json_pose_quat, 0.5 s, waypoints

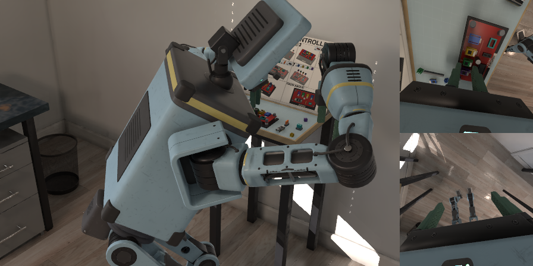R 411 -132 1102, 0 0 -100, 0 -100 0, 110. L 364 520 875, 1 0 -100, -69 -73 -1, 25. Base. Camera -87 -1296 1757, 11 87 -48, 99 -12 0
{"right": {"position": [0.411, -0.132, 1.102], "rotation": [0.000, -1.000, 0.000, 0.000], "gripper": 0.110}, "left": {"position": [0.364, 0.520, 0.875], "rotation": [0.004, -0.929, 0.370, -0.006], "gripper": 0.025}, "base": [0.000, 0.000, 0.000]}

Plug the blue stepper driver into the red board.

{"left": {"position": [0.363, 0.547, 0.878], "rotation": [0.005, -0.997, 0.079, -0.005]}}
